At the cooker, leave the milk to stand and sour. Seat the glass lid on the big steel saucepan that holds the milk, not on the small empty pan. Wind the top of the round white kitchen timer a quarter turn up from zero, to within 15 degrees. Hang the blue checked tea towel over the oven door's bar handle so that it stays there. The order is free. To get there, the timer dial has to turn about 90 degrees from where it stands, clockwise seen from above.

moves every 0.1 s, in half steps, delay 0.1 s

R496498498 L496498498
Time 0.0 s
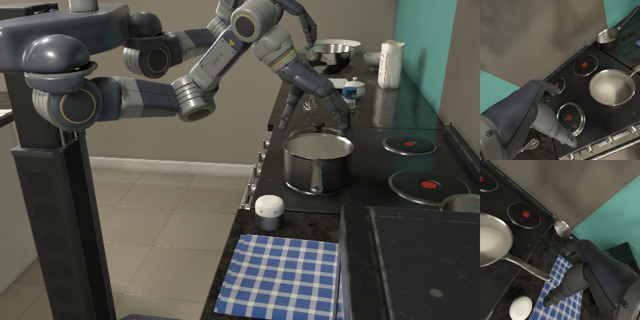C523 R533572460500600500599500483096t515488623i521606624m504606625r487607622l472604602e468569506 L530545554500600500401500517096t515512623i521394624m504394625r487393622l472396602e484546612

R499498497
R502492496500498496500
R505484493499498493500e508504490
R511474489498496488500e513510484
R518464488496494483500e518510477
R521454485496492479500e523510471
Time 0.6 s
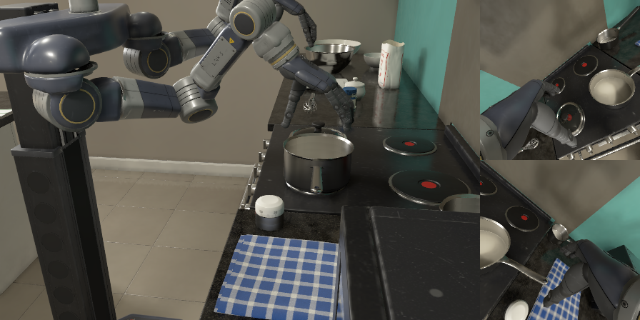C523 R536567459507600498599493485096t515488623i521606624m504606625r487607622l472604602e471570503 L530545554500600500401500517096t515512623i521394624m504394625r487393622l472396602e484546612

R521446485492488477500e525512465
R523438486489486474500e529512456
R522432490488482471500e532514448
R520430493484480470500e533514442
R518432499480476470500e531516437
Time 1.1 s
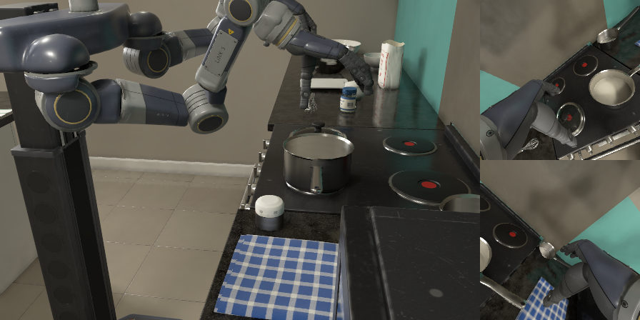C523 R543551456531595491595469501096t515488623i521606624m504606625r487607622l472604602e478573490 L530545554500600500401500517096t515512623i521394624m504394625r487393622l472396602e484546612

R515436506477474473500e528520427
R510444513473470476500e526520422
R506456522470466479500e521520418
R502472527468464482500e516520414
R499490528470464490500e512518410
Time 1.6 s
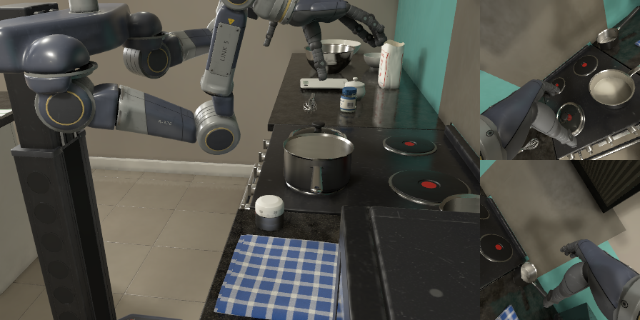C523 R548535459555581479581455536096t515488623i521606624m504606625r487607622l472604602e485578469 L530545554500600500401500517096t515512623i521394624m504394625r487393622l472396602e484546613

R497510527473464497500e507516405
R494528524474462504500e501514405
R490546520475462509500e494512406
R483562515476462516500e487512406
R476574510480464522500e480512407
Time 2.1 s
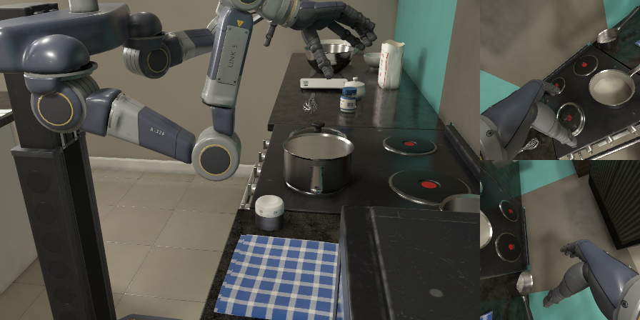C523 R547542466560577478563472572096t515488623i521606624m504606625r487607622l472604602e483581443 L530545554500600500401500517096t515512623i521394624m504394625r487393622l472396602e484546613

R470582505485466526500e474510411
R464588498488466530500e468510415
R456592492491468533500e465510423
R451588488496472535500e462510430
R448582485501476535500e461510438
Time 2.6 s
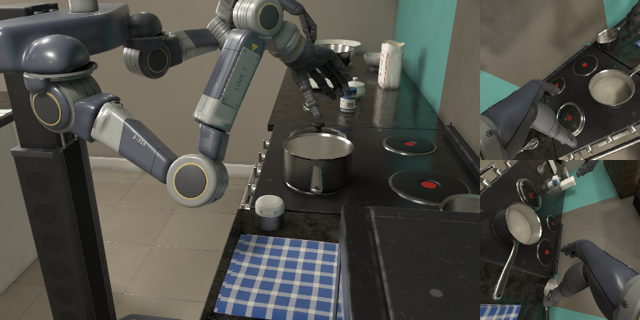C523 R538567467543589484541497591096t515488623i521606624m504606625r487607622l472604602e474584421 L530545554500600500401500517096t515512623i521394624m504394625r487393622l472396602e484546613

R444576483503478534500e460508444
R442566484504482532500e461504449
R444556483507484531500e464502457
R450548486507486529500e467504465
R455538488507490525500e473502471
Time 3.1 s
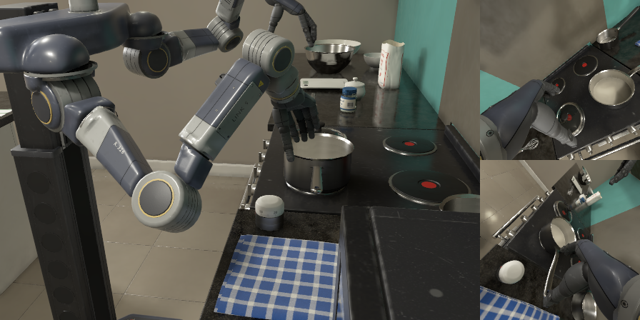C523 R522586463517598493523503597096t515488623i521606624m504606625r487607622l472604602e463586408 L530545554500600500401500517096t515512623i521394624m504394625r487393622l472396602e484546613

R461528490507492520500e476502475
R466520492506494516500e481504483
R474514494505496513500e486500488
R483508495503498508500e492498492
R492504499e497498497
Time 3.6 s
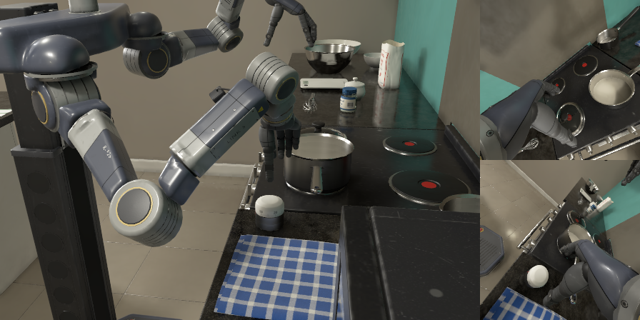C523 R513593462501600500517500599096t515488623i521606624m504606625r487607622l472604602e458586403 L530545554500600500401500517096t515512623i521394624m504394625r487393622l472396602e484546612

hold
R498498499500500500500
hold
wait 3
R496498500
hold
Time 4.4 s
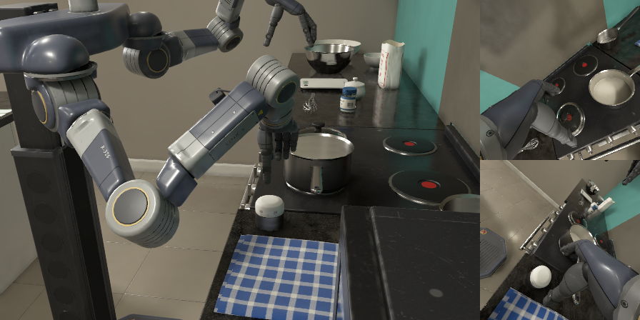C523 R512593462500600500517500599096t515488623i521606624m504606625r487607622l472604602e458586403 L530545554500600500401500517096t515512623i521394624m504394625r487393622l472396602e484546613

hold
R498502499500498500500t500501500i500499500m500499500r500499500 L499502502t500499500i500501500m500501500r500501500
R498516499500494500500t500509501i500491501m500491500r500491500l500493504 L509516510500504500500t500491501i500509501m500509500r500509500l500507504e486506514
R498530499500490500500t500512501i500487501m500488500r500488500l500491505 L520534524500508500500t500488501i500513501m500512500r500512500l500509505e469510528
R498532499500488500500t500515501i500486501m500488500r500488500l501491504 L533552540500514500500t500485501i500514501m500512500r500512500l500509504e456522538
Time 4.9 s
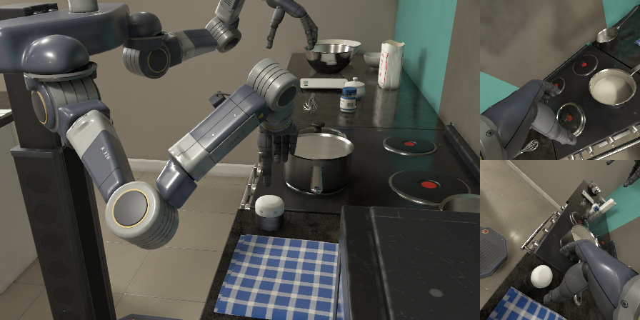C523 R512597461500600500513500599086t515496624i521596625m504598625r488598622l472599605e457588404 L533549556499600500402499520086t515504624i521404625m504402625r488401622l472401605e481547616

R497528501500490500500t500513500i500488500m500488500r500488500l501490504 L543566548501518498500t500487500i500512500m500512500r500512500l501510504e464542530
R497518501t500512500i500489500m500488500r500488500l500492502 L548576552501518498500t500489500i500510500m500512500r500512500l501508502e474566520
R498506499500498500500t500513500i500489500m500488500r500488500l500487502 L546580550498518499500t500494500i500502500m500502500r500507500l500507501e480568511
Rt500512500i500489500m500488500r500488500l500487500 L544582546498516499500t501483499i500508500m500504500r500504500l500505500e486568503
Rt500502500i500499500m500499500r500494500l500494500 L540584545501516498500t500497500i500502500m500501500e489574495
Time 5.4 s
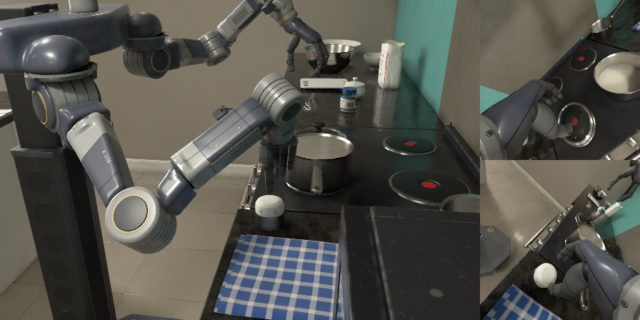C523 R512601461500600500508500600048t515516624i521578626m504579625r488579622l473580610e457590404 L546570569500600499407500536056t515487624i521417626m504414625r488416622l472414609e473563621

Rt501513498i500493499m500497499r500494500l500495500 L537588541501516498500t500488498i500508499m500506499
Rt500502500i500497500m500495500r500497500l500498500 L534588538501514498500t499507500i500498500m500502500
Rt500502500m500495500 L531588535501512498500
R498498499t500499500i500499500m500501500 L527584529500510500500
Rt500499500i500499500m500499500 L519568521500508500500e492530492
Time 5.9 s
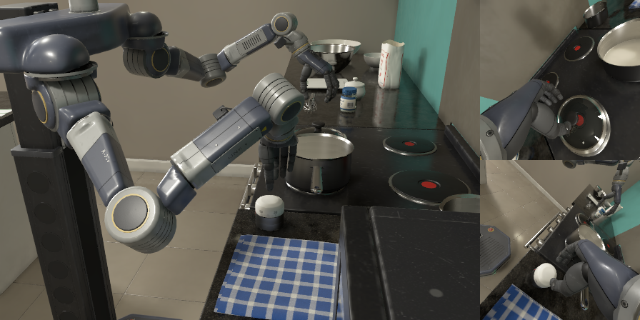C523 R512601461500600500508500600038t515521624i521573626m504575625r488574622l473576609e457590404 L556594579500600499412500548055t515488624i521418626m504417625r488417622l473415609e470579618

Ri500500499 L510546513
Ri500501500 L501520507503502499500
Ri500501500 L499504502
hold
hold
hold
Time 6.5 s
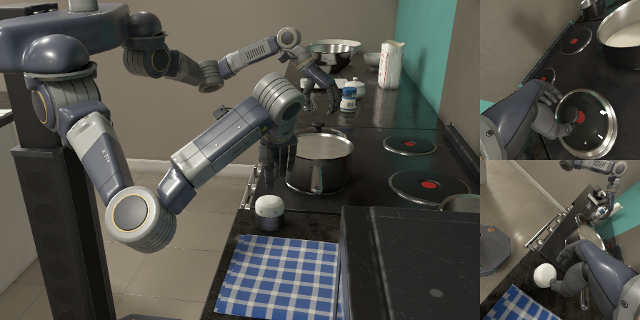C523 R512601461500600500508500600038t515521624i521574625m504574625r488574622l473576609e457590404 L558601581500600500413500550056t515488624i521418626m504417625r488417622l473415609e469582618

hold
L496496498
L494494498
hold
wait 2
R497520501 L499514497
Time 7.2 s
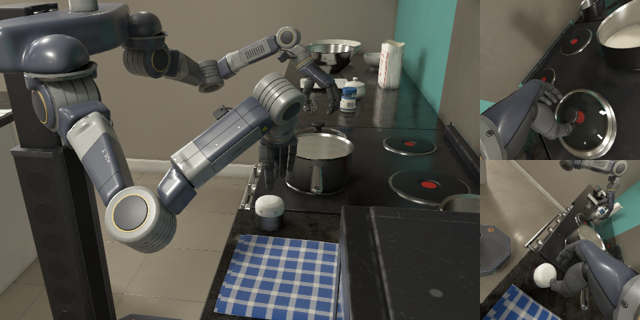C523 R512601461500600500508500600038t515521624i521574625m504574625r488574622l473576609e457590404 L557600581500600500413500550056t515488624i521418626m504417625r488417622l473415609e469582618

R496540500 L496530498
R496546498 L496540498
R498540499 L496540498
R497524501 L496536498
L498528499
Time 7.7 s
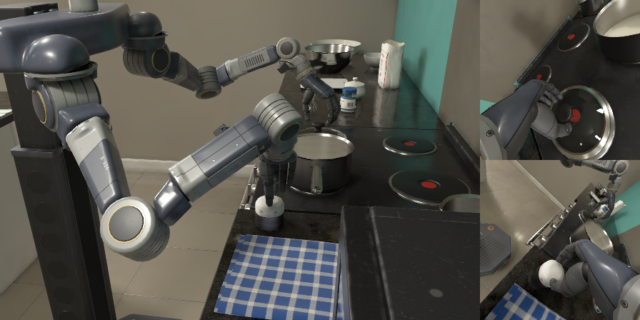C523 R512611462500600500508500600038t515521624i521574625m504573625r488574622l473576609e453595406 L557610581500600500413500550056t515488624i521418626m504417625r488417622l473415609e467588617

R496500498 L498514499
hold
hold
Lt500495500i500504500m500504500r500504500l500505500
Rt499500501m500500501 Lm500505500r500505500l500506500
Lt500495500i500505500m500505500r500505500l500506500
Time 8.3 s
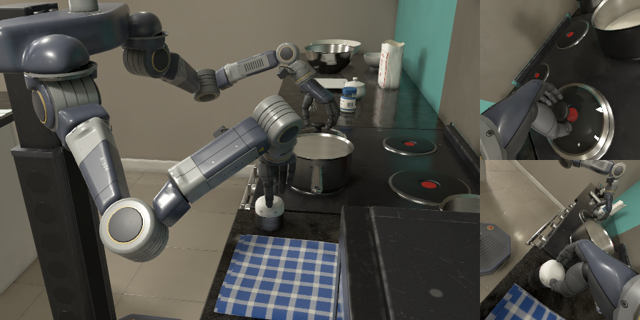C523 R512610462500600500508500600038t515520624i521574625m504573625r488574622l473576609e453595406 L557612581500600500413500550049t515485624i521421626m504421625r488420622l473420609e466589616

Lt500496500i500505500m500505500r500505500l500506500
Lt500496500i500506500m500505500r500505500l500506500
Li500506500m500505500r500505500l500506500
Rt500499499 Lt500496500i500506500m500505500r500505500l500505500
Lt500496500i500506500m500505500r500505500l500505500
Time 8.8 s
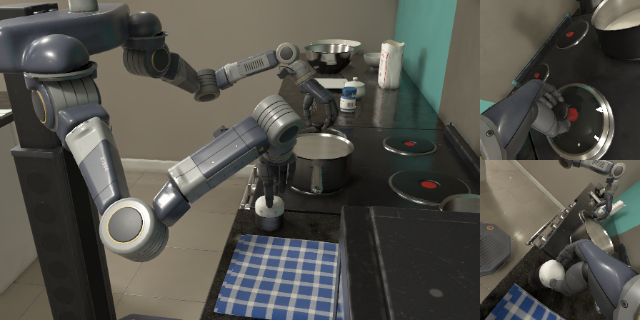C523 R512610462500600500508500600038t515521625i521574625m504573625r488574622l473576609e453595406 L557612581500600500413500550037t515480624i521429626m504428625r488427622l472429609e466589616

Lt500499500i500501500m500505500r500505500l500505500
Rm500501500 Lt501489498i500507498m500503499r500506500l500503500
Lt502476494i500513496m500505498
Rt500501500 Lt503466488i499518494m500508496
Rm500501501 Lt503467489
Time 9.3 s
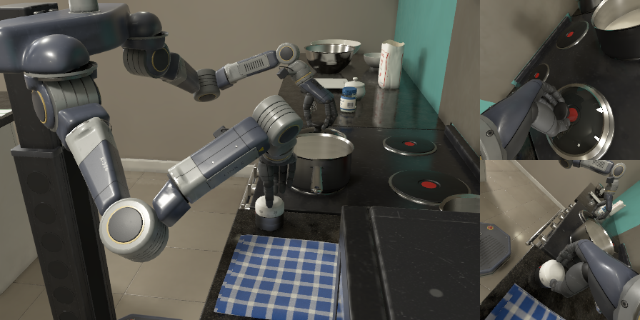C523 R512610462500600500508500600039t515520624i521574625m504573625r488574622l473576609e453596406 L557613581500600500413500550032t515477624i521431625m504430625r488435622l472433609e466589616

Lt503468489i499520494m500511497r500502500l500502500
hold
hold
hold
hold
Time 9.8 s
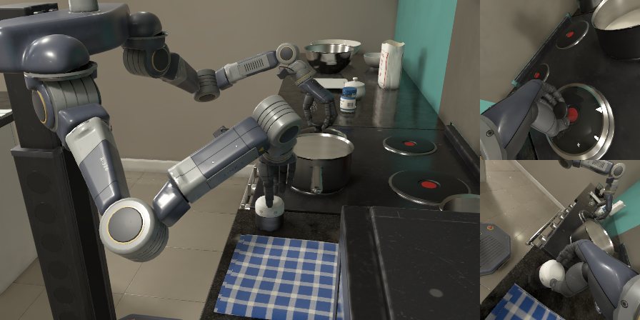C523 R512610462500600500508500600038t515520624i521574625m504573625r488574622l473576609e453596406 L557613581500600500413500550031t515476624i522431625m503430626r488437622l472435609e466589616

R498506499
R498512499
R497518497
R497522497
R497526497
R499528497t501503500i500499500m500500501 L501498498500500500500
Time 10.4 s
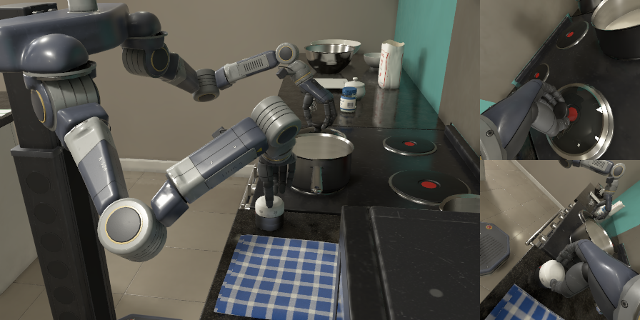C523 R512611462501600500508500600039t514520624i521574625m504573624r488574622l473576609e453596406 L557612581500600500413500550031t515476624i522431625m503429626r488437622l472435609e466589616

R500530496t501508500i500496500m500499501
R498532495500504504500t501513498i500494499m500498500
R498532495500528504500t502515498i500494499m500497500
R500530496501554503500t502512498i500496499m500497500r500494500l500494500 L502498496
R500530496501566503500t503508500i500499500m500498502
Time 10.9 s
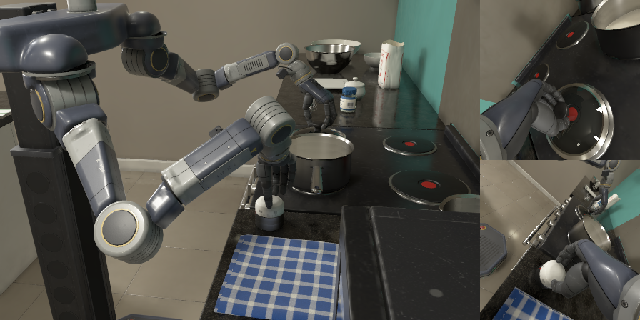C523 R512611462502600500528499596038t512519624i521572625m504574623r488573622l472575609e449599406 L557613581501600500413501550031t515476624i522431625m503430626r488437622l472435609e466589616

R498530495500568504500
R498530495500568504500
R498532495500568504500
R498532495500568504500t504508499m500498501 Lm501512496
R497532497500570504500
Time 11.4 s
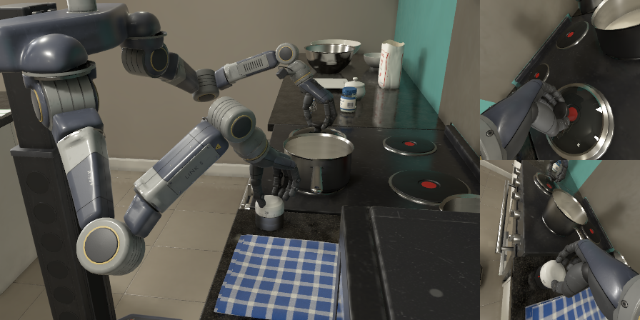C523 R512611462502600500579498561039t511520624i521572625m504574624r488568622l472570609e441607409 L557613581501600500413501550031t515476624i522431625m503430626r488437622l472435609e466589616

R497532497500570504500
R497532497500568506500
R497532497501568507500
R497532497502570505500
R495532496502570505500
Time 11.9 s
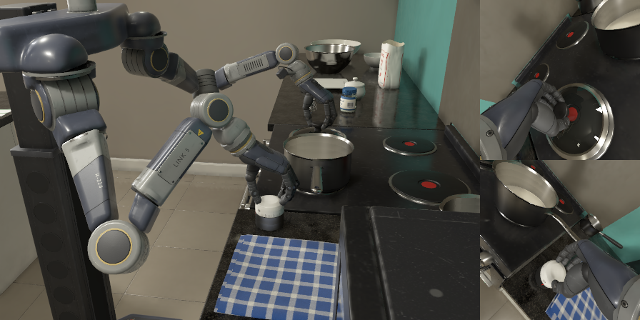C523 R512611462502600500600498502039t511520623i521573625m505575623r488568622l472570609e445611416 L557613581500600500413500550031t515476624i522431625m504430626r488437622l472435609e466589616

R494534498502564505500
R496534498500540504500
R496532498500516506500
hold
hold
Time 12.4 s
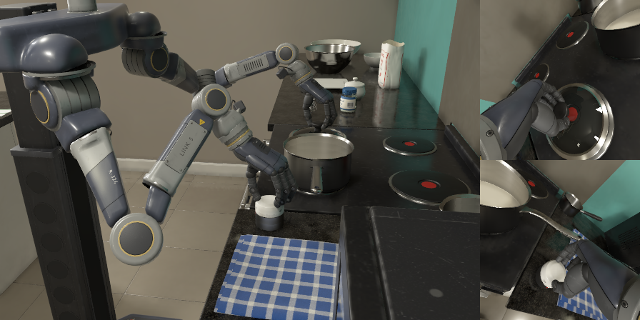C523 R512611462503600500596497472039t511520623i522573625m505575623r488568622l473570609e450610420 L557613581500600500413500550031t515476624i522431625m504430626r488437622l472435609e466589616

R494516498t505507500 L499476491e505482509
R494500498t505503501i499500500m499499502r500504500l500504500 L499452487
R495480496t504496501i499505500m499503502r500510500l500509500 L497434477
R492462492t503491500i500509500m500507501r500512500l501510500 L492422466
R482458471501498503500r500510500l500508500e510476480 L487416453
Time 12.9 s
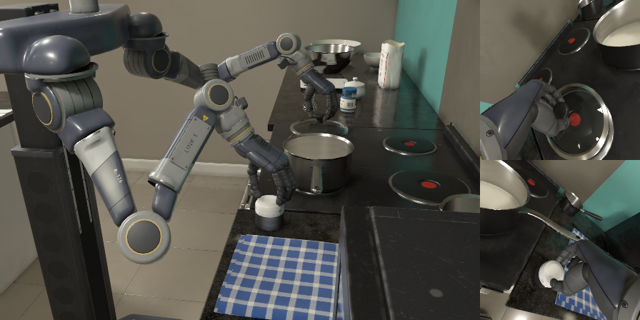C523 R512607461500600500596500472045t515518624i521577625m504578625r488577622l473578609e454608420 L557600577500600500413500550031t515476624i522431625m504429626r488437622l472435609e470582617

R472466447502496505500t500494500l500506500 L486418440
R465482423503494508500m500501500e462492452 L485424427e539454490
R462498408502492510500e438486431 L484434418e541456485
R460508403502492512500e418476420 L485452407e542466476
R459514405502492512500e406470424 L484470402e543474470
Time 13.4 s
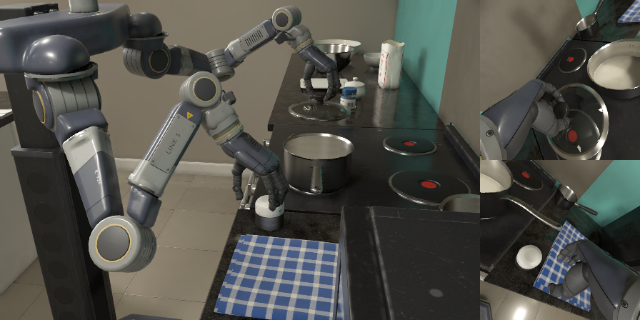C523 R502603441492600501597508478055t515512624i521582625m504582625r488582622l473584609e441603405 L553582557500600500413500550031t515476624i522431626m504430626r488437622l472435609e480571614

R459520411502494510500e400468432 L483488400e542484466
R460522418502494510500e409478453 L482498397e543490459
R470518436501496507500e435492479 L482502397e544490456
R482512456500498504500 L483504400e545486449
R490506478 L484504402e540490450
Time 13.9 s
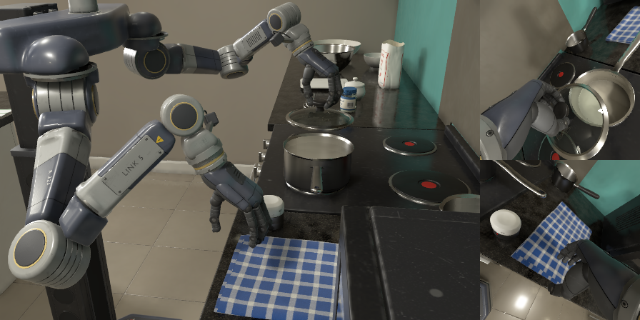C523 R493608422484599503597516483055t515512624i521582625m504582625r488582622l473584609e420599395 L548581529500600500413500550031t515476624i522431626m504430626r488437622l472435609e492567602

L486502410e538490446
L486502429e529490456
R497500501500500500500 L489500454e519494471
L494498478e509500484
Le502502494
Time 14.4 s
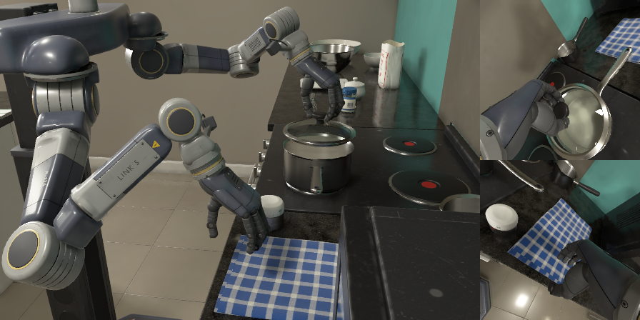C523 R493609421484599503597516483055t515512624i521582625m504582625r488582622l473584609e419599396 L545582512500600500413500550031t515476624i522431625m504429626r488437622l472435609e499565592

hold
L497498503
hold
hold
hold
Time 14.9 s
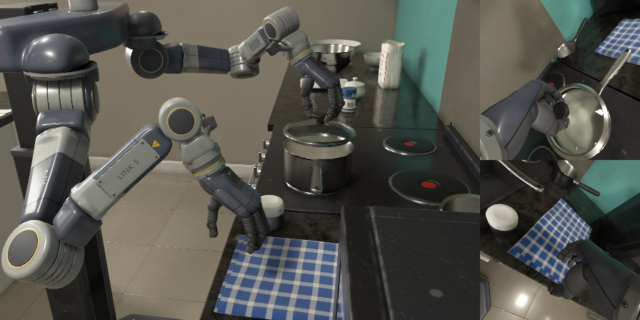C523 R493609421484599503597516483055t515512624i521582625m504582625r488582622l473584609e419599396 L545582512500600500413500550031t515476624i522431626m504430626r488437622l472435609e499565592

L498498504i498520494m502513495
hold
hold
L497498501
hold
R497510501 L496506500
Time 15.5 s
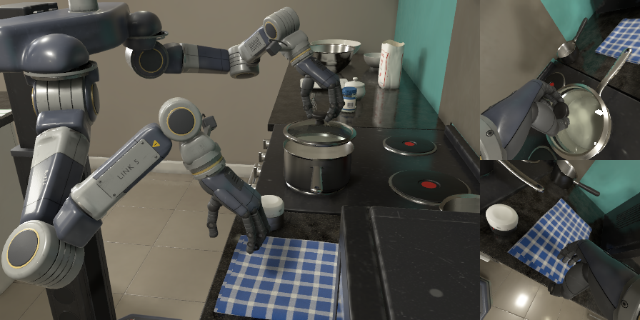C523 R493609421484599503597516483055t515512624i521582625m504582625r488582622l473584609e419599396 L545583512500600500413500550031t515476624i521431626m505430625r488437622l472435609e499565592

R499532502 L495518502
R499548502499498497500 L495524502
R499552502 L497522503
R499544502500500496500 L497516503
R500530500 L497510501e498502506
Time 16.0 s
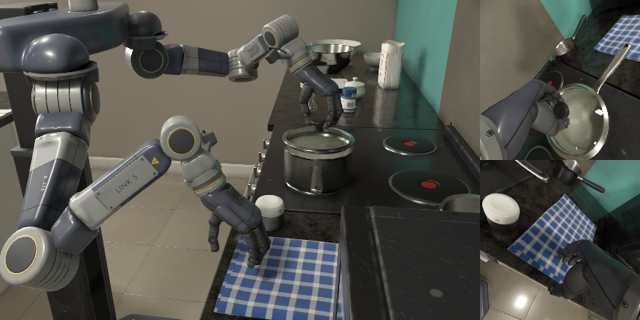C523 R493619421485599502597515483055t515512624i521582625m504582625r488582622l473584609e413607402 L545588512500600500413500550031t515477624i521431626m505430625r488437622l472435609e497569593

R500520500 L497508501
R499516502 L497506501
R497512501 L497506501
L497506501
L498506499
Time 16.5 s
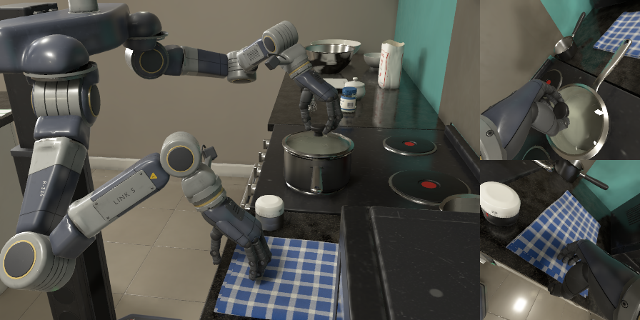C523 R494623421487599502598513483054t515512624i521581625m504581625r488582622l473584609e411609404 L545591512500600500413500550031t515476624i521431626m505430625r488437622l472435609e497570594

hold
Ri500501500
R497506501m500501500
hold
Ri500502501 L498498499
Rm500502501
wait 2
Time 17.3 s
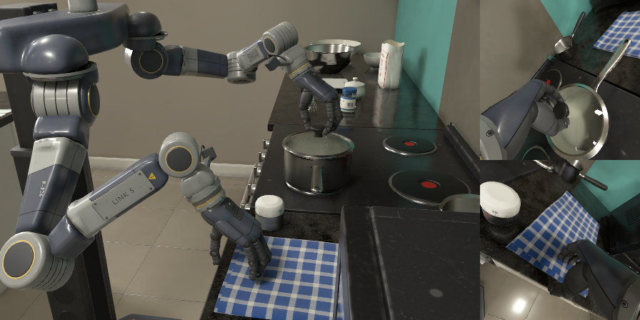C523 R494623421488599502598512483055t515512624i521581626m504582625r488582622l473584609e411609404 L545591512500600500413500550031t515476624i521431626m505430625r488437622l472435609e497570593

hold
Rm499502501
Ri500503500
hold
R494506500500498504500 Lt502477494i500514496m500509497
R482508497m500502501 Lt500493499i500504499m500503499
R470510494501496503500 Lt500501500i500499500m500499500r500499500l500499500
R469516491500496489500 Lt500502500i499498500m500498500r500497500l500497500
R475518492497498477500i501499500 Lt500503500i499497500m500497500r500496500l500496500
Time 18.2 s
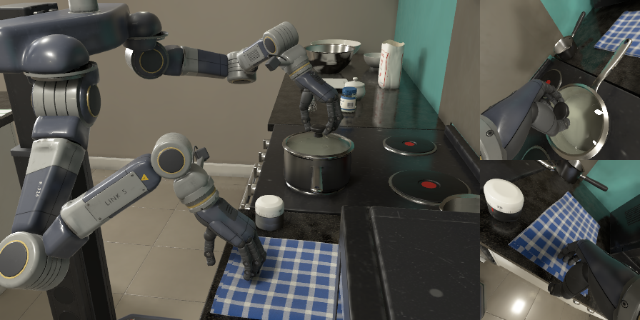C523 R490624420493600501599507486058t515512624i521584626m504584625r488582622l473584609e404612409 L545591512500600500413500550036t515479624i521429626m505428626r488436622l472434609e497570593

R482518492498498480500m500498500 Lt500504500i500495500m500496500r500494500l500494500
R490514494499498487500i500498500e466528560 Lt500510500i500488500m500489500r500483500l500486500
R494512493500500489500i500498500m500497500e503552601 Li500490500m500491500l501488500
R494510493499500491500i500498500e543568652 Lt500505500i500494500m499495500l501492500
R494508493498500490500i500498500m499498501e571556673 Li500499500l500495500
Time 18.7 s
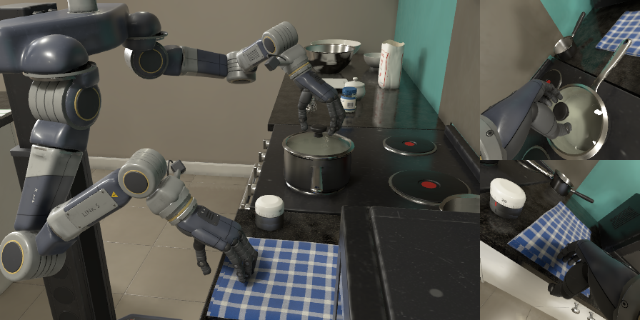C523 R489625419510599499599489487056t515512624i521583625m504583625r488582622l473584609e400625436 L545591512500600500413500550056t515489624i520417626m504417626r488418622l473419609e497570593

R491510496498500488500m499498501
R488514497498498484500
R487516495498498480500e565484640 Ll500499500
R486516492500498480500t500501500m500499500r500496500l500496500e536480591
R485514489499498487500t500508500i500496500m500497500r500494500l500494500e515486543
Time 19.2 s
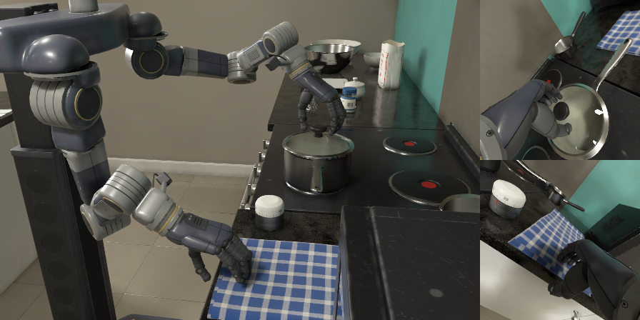C523 R488627418528596497595471489056t515512624i521582625m504583626r488582622l473583609e419626476 L545591513500600500413500550056t515489624i520417626m504417626r488417622l472415609e497570593

R486510486499498493500t500505500i500495500m500495500r500496500l500497500e503496514
R488508486500498496500l500499500e496500498
R488508488500496494500t500503500i500495500m500495500r500497500l500497500e494500498
R486506488500496494500i500495500m500495500e496500498
R486506488500498494500t500504500i500495500m500495500r500495500l500496500e498502499
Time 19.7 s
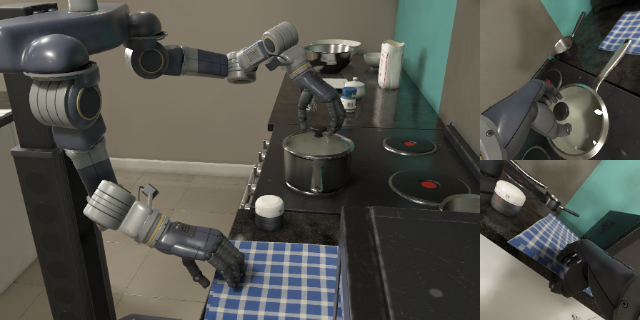C523 R486627415537593497593463493046t515519624i521578626m504580625r488575622l472577609e419625478 L545591512500600500413500550056t515489624i520417626m504417626r488417622l472415609e497570593

R486506488499498491500t500504500i500494500m500495500l500497500e498502499
R487506490500496489500t500504500i500494500m500495500r500495500l500496500e498500504
R487506495500498489500t500504500i500494500m500494500l500496500e504494512
R487506499501500487500t500504500i499493500m500489500r500495500l500495500e506492522
R487506501501500483500t500504500i499493499m500494499e503490525
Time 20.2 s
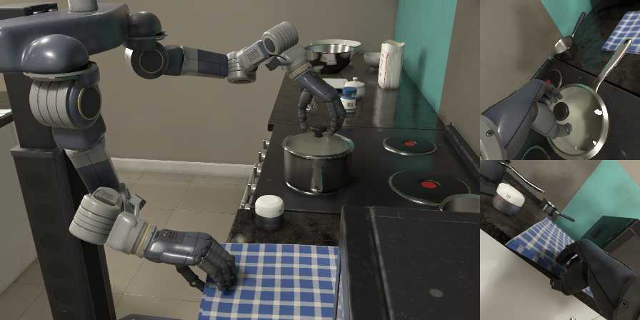C523 R483628414547588497588453495035t515524624i521573626m504575626r488569622l472571609e420624481 L545591512500600500413500550056t515489624i520417626m504417626r488417622l472415609e497570593

R487506501500500480500t500504500i500492499m500498499r500495500l500495500e498490525
R487508501498500478500t500504500i500493499r500497500e496490524
R487506501498500478500t500504500m500501500r500496500l500495500e496492520
R489502500501500483500t499504500i500499500e495496511
R491500501500500489500t500509497i500494498m500497499r500499500l500500499e492498503
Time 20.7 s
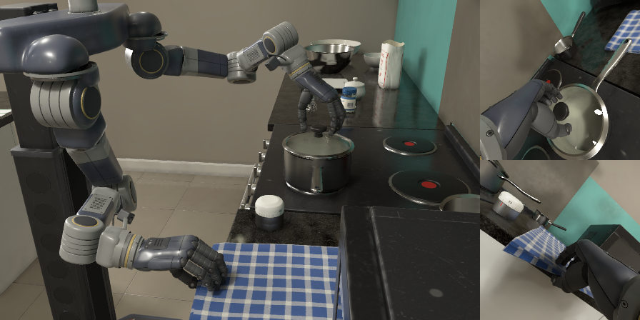C523 R481628414563577495577437495025t515530625i521568626m504573625r488564622l472564609e420622487 L545591512500600500413500550056t515489624i520417626m504417626r488417622l472415609e497570593

R493498501500500494500t502522492i499486496m500492498l500501500e490498502
R496496500500500494500t504531486i499480494m500489497e493498501
R494496500499500493500t503524489i499484495e493500501
R494496500500500494500i500484495m500495499r500498500l500498500e493500501
R494496500500500494500t503518491i500482494m500495499r500497500l500497500
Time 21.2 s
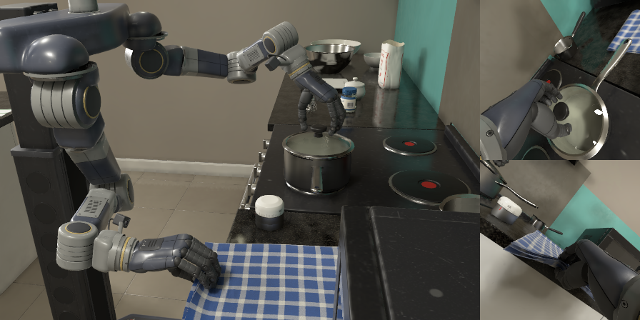C523 R481627414568573495573432495002t516547619i521564625m504564623r488563622l472565609e418622488 L545591512500600500413500550056t515489624i520417626m504417626r488417622l472415609e497570593

R494498500500500496500i499481494
Rt502518491m500494499r500497499l500498500
Rt502519490i499480493l500498500
R498502499500500500500m500494498r500498500l500498500
Rt503520490i500479493r500498500l500498500
Rt502520489
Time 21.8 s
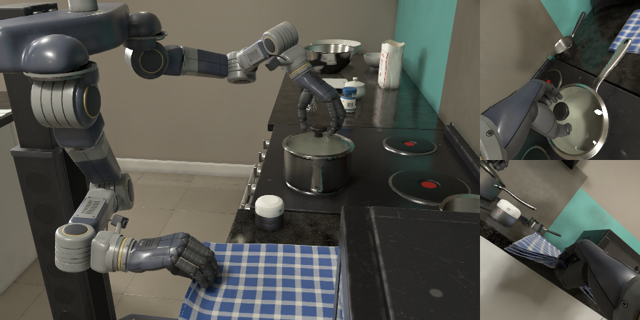C523 R480626414570571495571430496001t517547620i522563625m504562624r488559622l472561609e418621488 L545591512500600500413500550056t515489624i520417626m504417626r488417622l472415609e497570593

Ri498479492m501493498r500498500
Rt501521489i497478492r500498500l501499500
L499500497
Rt502522488l500499500
Ri499477491m500493497r500498500l500498500
